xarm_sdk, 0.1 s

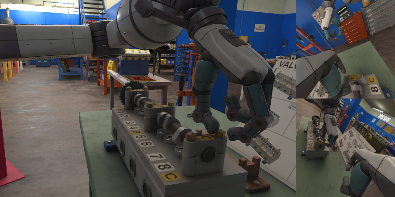R 665 -415 222, -1 0 -100, 70 72 0, 10, tips 24 37 133, 26 80 135, 9 54 92. L 643 -184 164, 0 1 -100, -32 95 1, 7, tips 26 -37 135, 26 -75 135, 9 -55 93. Base. Camera 417 -470 297, 32 92 -23, 95 -32 4
right.set_servo_cartesian([664.9, -415.0, 221.5, -179.8, -0.4, 135.9])
right.set_gripper_position(70)
right.move_thumb(23.9, 36.6, 133.0)
right.move_index(26.0, 79.8, 134.9)
right.move_middle(8.8, 54.1, 92.4)
left.set_servo_cartesian([643.5, -184.2, 163.6, 179.6, 0.3, -161.2])
left.set_gripper_position(54)
left.move_thumb(26.1, -37.1, 134.8)
left.move_index(26.5, -75.4, 135.4)
left.move_middle(8.9, -54.6, 92.8)
base.move(0.0, 0.0, 0.0)

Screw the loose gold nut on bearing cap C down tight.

right.set_servo_cartesian([666.5, -414.5, 220.9, -179.7, -0.5, 135.9])
left.set_servo_cartesian([651.4, -171.4, 162.1, 179.6, 0.1, -161.3])
left.set_gripper_position(22)
left.move_thumb(23.7, -42.0, 132.6)
left.move_index(26.3, -75.1, 135.1)
left.move_middle(8.9, -54.8, 92.2)
